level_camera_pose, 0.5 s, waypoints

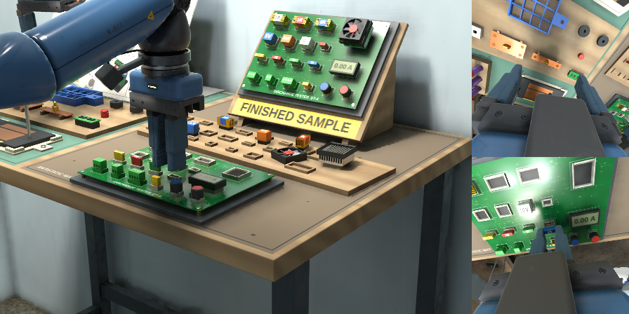R -98 344 985, 0 100 0, 77 0 -63, 18. L -337 260 1371, 5 100 7, 90 -2 -44, 94. Base. Camera 1217, -1 33 94, 100 2 0
R475586496500600500577500437018 L416565593505600507590498456094 B500500500

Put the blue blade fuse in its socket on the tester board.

R476590496500600500577500437000
